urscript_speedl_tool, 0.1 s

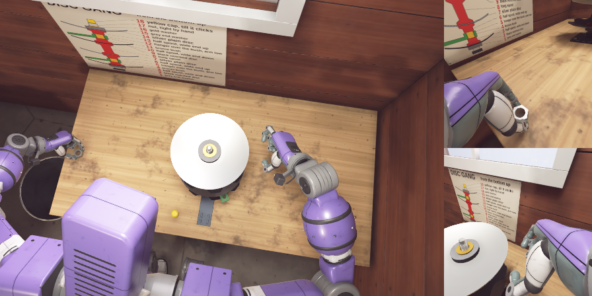R 113 969 248, -46 89 2, -2 -3 100, 31, tips 16 15 107, 16 79 107, 6 44 75, -10 40 66. L -546 1334 338, 33 91 -26, -61 0 -79, 13, tips 16 -26 124, 16 -64 125, 6 -43 72, -10 -41 64. Base. Camera 1349, 0 97 26, 100 0 0

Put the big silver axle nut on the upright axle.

speedl(in_tool([0.000, 0.000, 0.000, 0.00, 0.00, 0.00]), a=5) # right
rq_move(173) # right
set_thumb([0.000, 0.000, 0.000]) # right
set_index([0.000, 0.000, 0.000]) # right
set_middle([0.000, 0.000, 0.000]) # right
set_ring([0.000, 0.000, 0.000]) # right
speedl(in_tool([0.053, -0.005, -0.103, 0.00, 0.00, 0.00]), a=5) # left
rq_move(255) # left
set_thumb([0.000, 0.000, 0.000]) # left
set_index([0.000, 0.000, 0.000]) # left
set_middle([0.000, -0.001, -0.011]) # left
set_ring([0.000, 0.000, -0.013]) # left
set_base([0.000, 0.000, 0.00])
